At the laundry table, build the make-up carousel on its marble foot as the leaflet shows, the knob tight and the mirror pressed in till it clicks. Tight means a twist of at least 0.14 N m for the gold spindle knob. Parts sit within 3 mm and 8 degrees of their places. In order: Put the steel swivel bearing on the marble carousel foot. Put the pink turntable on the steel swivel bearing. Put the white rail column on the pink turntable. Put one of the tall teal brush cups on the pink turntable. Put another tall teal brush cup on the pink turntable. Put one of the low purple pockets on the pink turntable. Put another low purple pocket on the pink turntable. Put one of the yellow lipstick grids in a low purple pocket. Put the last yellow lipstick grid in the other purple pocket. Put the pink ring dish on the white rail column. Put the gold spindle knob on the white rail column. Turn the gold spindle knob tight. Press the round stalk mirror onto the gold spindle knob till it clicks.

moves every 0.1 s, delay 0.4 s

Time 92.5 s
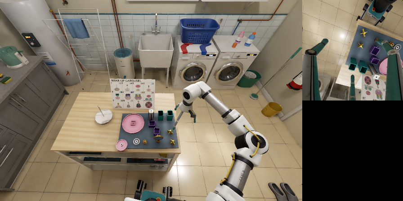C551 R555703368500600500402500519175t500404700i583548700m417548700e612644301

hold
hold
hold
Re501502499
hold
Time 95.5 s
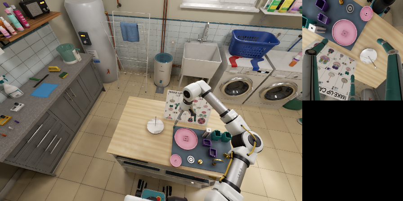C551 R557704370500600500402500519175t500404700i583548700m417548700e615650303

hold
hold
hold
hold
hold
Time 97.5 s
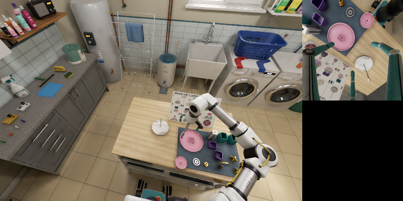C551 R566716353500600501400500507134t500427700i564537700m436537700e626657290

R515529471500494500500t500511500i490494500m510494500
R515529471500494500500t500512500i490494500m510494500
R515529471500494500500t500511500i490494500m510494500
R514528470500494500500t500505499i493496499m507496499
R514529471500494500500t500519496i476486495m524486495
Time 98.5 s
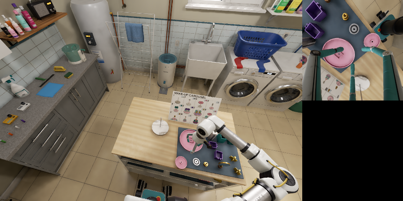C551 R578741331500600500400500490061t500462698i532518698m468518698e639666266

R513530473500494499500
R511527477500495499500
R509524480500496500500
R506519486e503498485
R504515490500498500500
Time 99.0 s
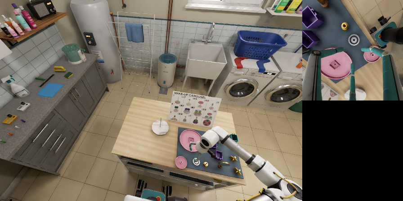C551 R584753320500600500402500482067t500460700i534520700m466520700e643668254

hold
R500504498
hold
hold
hold
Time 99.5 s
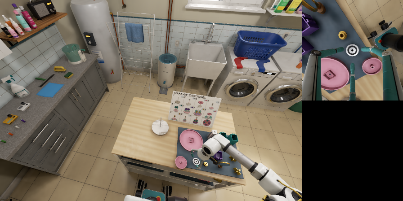C551 R588763313500600500403500477067t500460700i534520700m466520700e644669247

hold
hold
R498498498
hold
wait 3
R500509500
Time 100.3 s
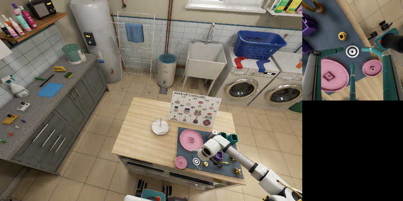C551 R589764312500600500403500476067t500460700i534520700m466520700e644669247

R500519500
R500525500
R500523501
R499515500500500500500
R499508500
hold
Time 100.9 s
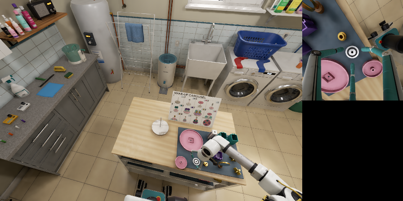C551 R589766312500600500403500476067t500460700i534520700m466520700e644670247

hold
Rm499501500
Rt500503500i498499500m502499500
Rt500508500i493496500m507496500
Rt500512500i490494500m510494500
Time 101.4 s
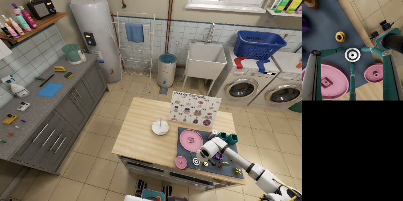C551 R589772313500600500403500476067t500460700i535520699m466520699e643672249

Rt500505500i490494500
Rt500505500i496498500m504498500
Rt500501500m500499500
Rt500508498i492495498m508495498
Rt500514496i483490495m517490495
Rt500517495i478487493m522487493
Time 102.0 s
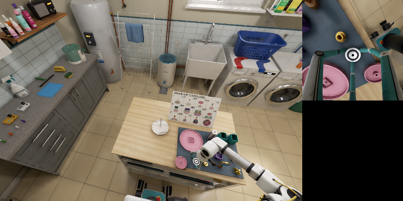C551 R589772313500600500403500476050t500469700i527516699m473516699e644672249

Rm521488494
hold
Ri480488494
hold
hold
R498490500
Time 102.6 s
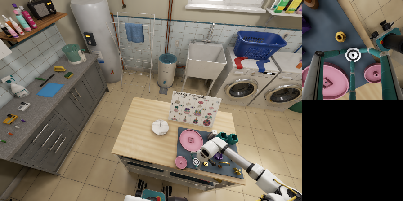C551 R589773313500600500403500476045t500472698i526515699m475514699e643672249

R495480502
R487468512t500514497i478488494m521490494
R477462523
R468460534500500500500
R462461540e487497548
R459463544
R457464545
R457466546
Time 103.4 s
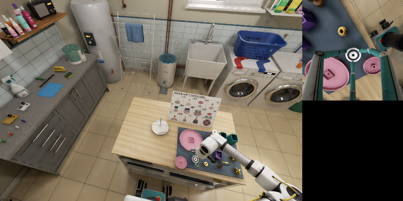C551 R585764317500600500403500476045t500472698i526515699m475515699e643671252

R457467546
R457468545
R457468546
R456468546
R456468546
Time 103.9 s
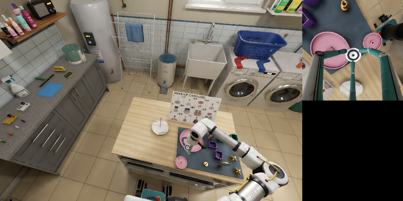C551 R569750335500600500403500476045t500472698i526515699m475515699e635670273

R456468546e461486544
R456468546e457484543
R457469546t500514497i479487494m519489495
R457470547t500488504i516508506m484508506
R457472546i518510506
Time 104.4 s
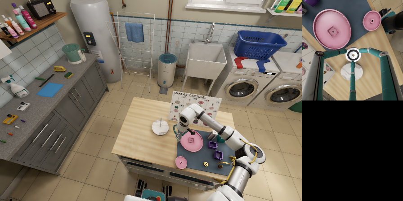C551 R553737353500600499403500476045t500472698i526515699m475515699e622667294

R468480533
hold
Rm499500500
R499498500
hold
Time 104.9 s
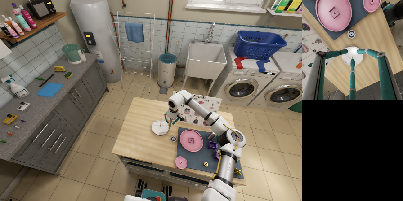C551 R536726372500600499403500476038t500474699i522512699m479513699e603661311

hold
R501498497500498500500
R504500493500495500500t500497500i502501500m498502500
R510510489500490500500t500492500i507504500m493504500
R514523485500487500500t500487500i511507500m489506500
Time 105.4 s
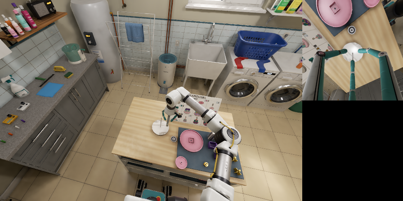C551 R534724375500600500403500476041t500473700i524514699m477513700e598660314

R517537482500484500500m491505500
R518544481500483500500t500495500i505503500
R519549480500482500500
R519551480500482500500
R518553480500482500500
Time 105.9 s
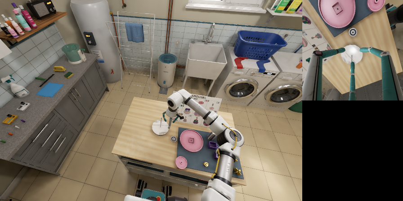C551 R537728372500600500406500466061t500462700i532519699m468518700e602661312

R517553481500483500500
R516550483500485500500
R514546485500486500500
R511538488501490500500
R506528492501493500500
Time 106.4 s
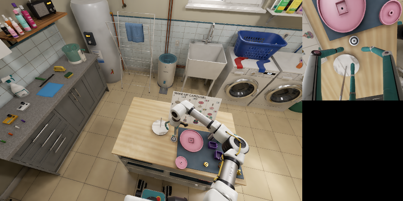C551 R545749364500600500417500444067t500460700i535520699m465520700e610670305

R503517495
hold
hold
hold
hold
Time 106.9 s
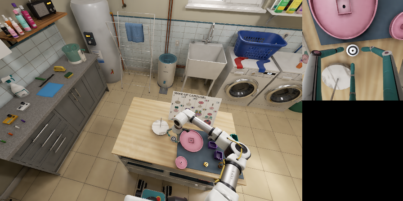C551 R550765360500600500427500432067t500460700i535520699m465520700e614678300

R498509500500500499500
R498518500500499499500
R498524500
R499522500
R500515499
R500508499
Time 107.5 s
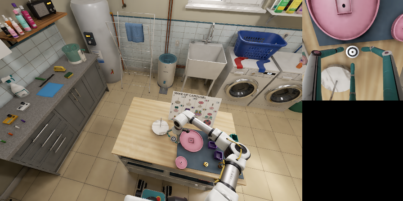C551 R550768360500600500428500431067t500460700i535520699m465520700e614679300

hold
hold
hold
Rt500506500i496497500m504497500
Rt500511500i491494500m509494500
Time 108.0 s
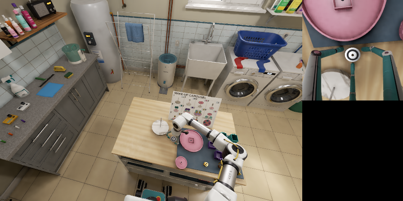C551 R550775360500600500428500430067t500460700i535520699m466520699e613683300

Rt500512500i490494500m510494500
Rt500505500i496498500m504498500
Rt500504499i496498500
Rt500505499i495497499m505497499
Rt500511497i487492497m514492497
Rt500516496i480488494m522487494
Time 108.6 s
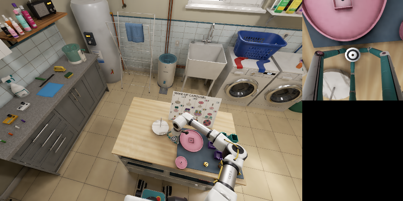C551 R550775360500600500428500430049t500470700i527516699m473516699e613683300

R499501499t500516496i479488494m522487494
Ri478488494m521488494
Rt500515496
Ri479488494m520489494
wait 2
R499490499
R499477499
R499458499i478488493
R498442500e507472502
R496432502
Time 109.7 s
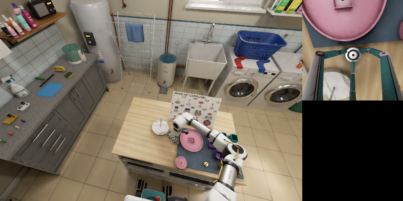C551 R550775360500600500428500430045t500473699i527515699m475515699e613683300

R493427504
R488427508
R483428513
R476433520m521490494
R469439528
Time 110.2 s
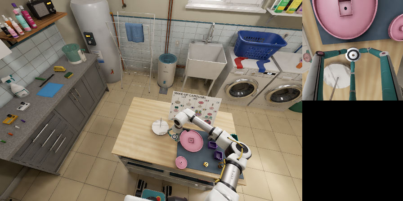C551 R550760360500600501428501430045t500473699i526515699m475515699e615676300

R461452536
R454464542
R450476546
R450484545
R459494538
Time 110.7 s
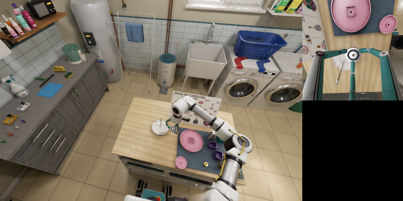C551 R542730368500600500428500430045t500473699i526515699m475515699e605662310

R469501527
R483504515
hold
hold
hold
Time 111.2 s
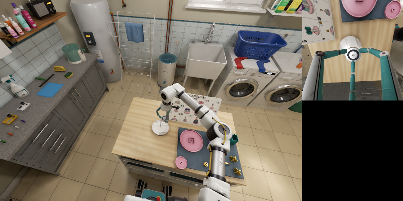C551 R526722384500600499428500430045t500473699i526515699m475515699e587658320

hold
R498498499
hold
hold
hold
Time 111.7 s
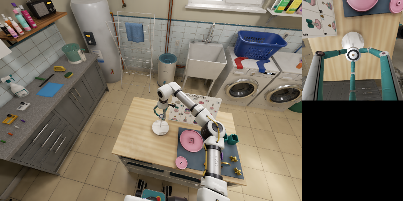C551 R522724388500600500428500430045t500473699i526515699m475515699e582658322

R500504499
R501509499
R501513499500500501500
R500512499
R499511499t500514497i477489493m522490494
R498512499500500500500
R498518499
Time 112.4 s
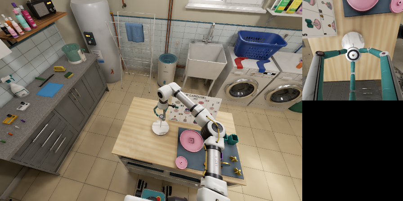C551 R522725388500600500428500430045t500473699i526515699m475515699e582658322

R499526499
R499535498
R499541498
R499544498
R499545499
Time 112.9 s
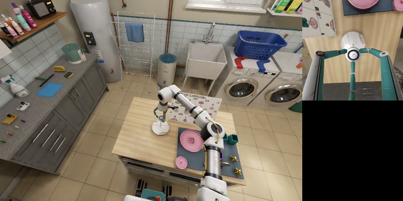C551 R522732388500600500428500430045t500473699i526516699m475516699e582662322

R499545499
R499545499
R499540499
R499534499
R499525499
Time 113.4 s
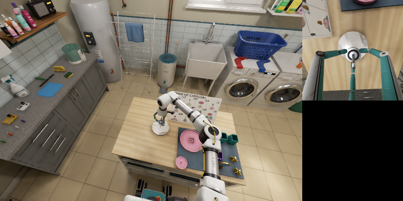C551 R522749388500600500428499430045t500473699i526516699m475516699e582670321

R499518499
R499510499
hold
hold
R499499499
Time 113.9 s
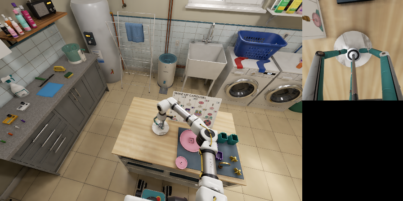C551 R522764388500600500428499430045t500473699i526516699m475516699e580678320

Rt501513497m523490493
hold
R499499499t501507498i483492495m517493495
Rt500482503i508505502m492507502
Rt500448502i543525500m456526500
Rt500417490i567539491m425542488
Rt500435486i566537483m438533486
Rt500462487i542523482m461520484
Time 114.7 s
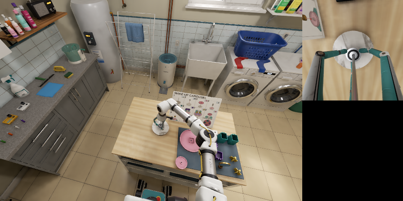C551 R522766388500600500428500430045t500473699i526516699m475516699e579679320

Rt500481490m484509490
Rm491505494
Rt500494496
R499493499t500506502i495497502m504497501
R499483499m505497502
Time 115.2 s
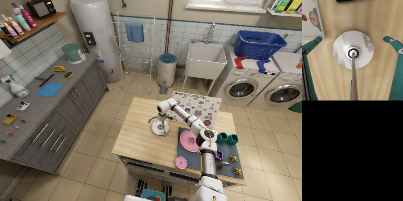C551 R522766388500600500428500430175t500384688i604560684m398559686e579679320

R499468499t500506503i495497503m505497503
R499455499t500504502i495497503m505497503
R501443498t500508504i490494506m511494506
R504435496t500500499i500500501m500500501
R510433493t500497499i503502499m497502499
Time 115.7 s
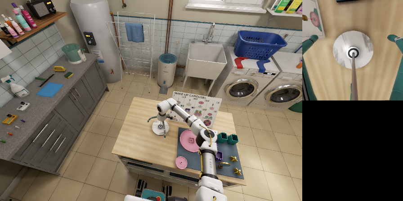C551 R522763388500600500428500430175t500383685i603559684m397559684e580677320

R520435488t500495498
R531443483
R543455477
R552471472
R559486469
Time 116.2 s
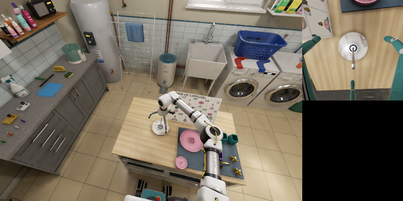C551 R525740387500600500428500430175t500384686i600557687m400558687e586665320

R561499468
R561509468
R560516469499501499500
R558521469
R557526470
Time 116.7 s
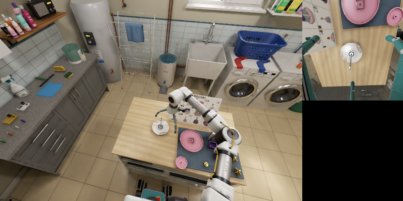C551 R543726377500600501428500430175t500383686i601558686m400558686e606661309

R555530470e537510458
R553535472e534511457
R549541474e528513461
R542547478e522515466
R533553482
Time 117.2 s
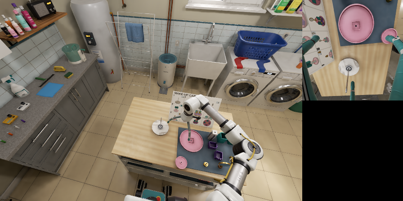C551 R565733366500600500428500431175t500383686i601558686m400558686e620664297

R523551487
R513544491
R506530495
R501516498
hold
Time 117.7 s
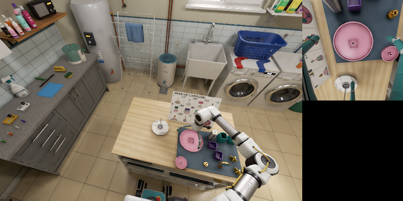C551 R585752357500600500428500431175t500383686i601558686m400558686e631670281

hold
hold
hold
R498507499
R498515500500499500500
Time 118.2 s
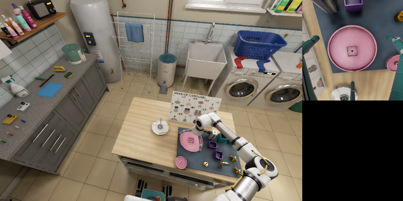C551 R588762355500600500428500431175t500383686i601558686m400558686e631673280

R498523500
R499525500
R500522500
R499518499
R499511499
R499506499
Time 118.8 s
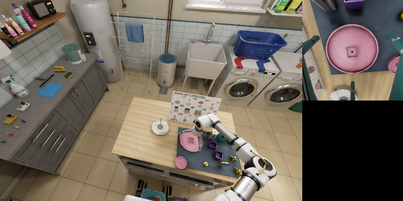C551 R587766355500600500428500431175t500383686i601558686m400558686e631675280

hold
hold
hold
Rt500507505i494497505m505497505
Rt500512509i490494509m510494509
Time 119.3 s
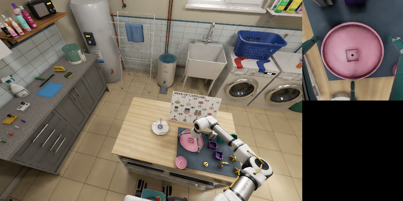C551 R588774355500600500428500431175t500383686i601558686m400558686e630678280

Rt500511505i486492507m514492507
Rt500502501i498499501m502499501
Rt500500501i501501500m500500501
Rt500512505i487493506m514492506
Rt500529509i464479511m536479511
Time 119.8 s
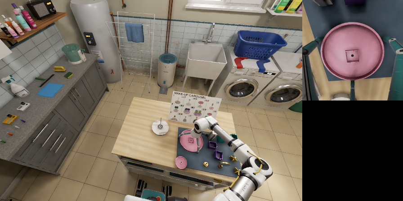C551 R588774355500600500428500431175t500392693i594554693m406554693e630678280

Rt500540509i450471510m551470510
Rt500533508i458476510m542475510
Rt500531508i461477510m539476510
Rt500530508
Rt500532508i459475510m542474510
hold
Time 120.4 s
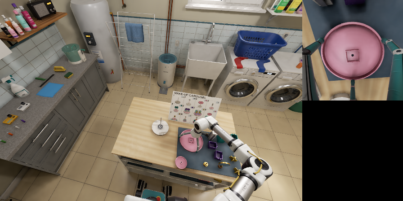C551 R588774355500600500428500431175t500397694i589552694m411553694e630678280

hold
R498490499t500534509i457474510m543472510
R498479499t500535509i456473510m544472510
R497463500
R495451501
R490440504
R485436507
R477435510
R470438513500499500500e490477520
R462443517e483479528
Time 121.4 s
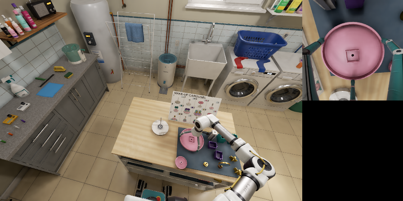C551 R587765355500600500428500430175t500397694i589552694m411553694e631675280

R455449520e477479534
R449457523499499500500
R446463524
R443469525500498500500i457473510m543471510
R441474526
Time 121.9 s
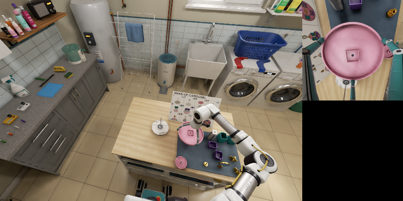C551 R578741360500600500429500430175t500397694i589552694m411553694e628666286

R439478527501498500500
R438481528
R437484528
R437486528501499500500
R439491527501498500500
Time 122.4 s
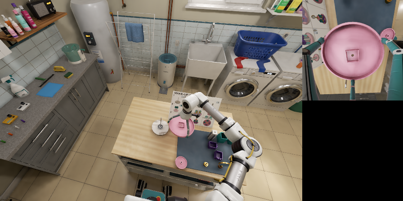C551 R558727370500600499430500429175t500397694i589552694m410553694e615660302

R443497525
R455506519
R470512513
R484511506
hold
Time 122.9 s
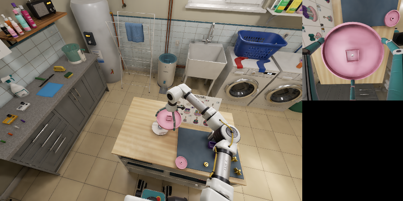C551 R534721381500600499431500428175t500397694i589552695m410552694e594657317

hold
hold
hold
R499503499
R499508499
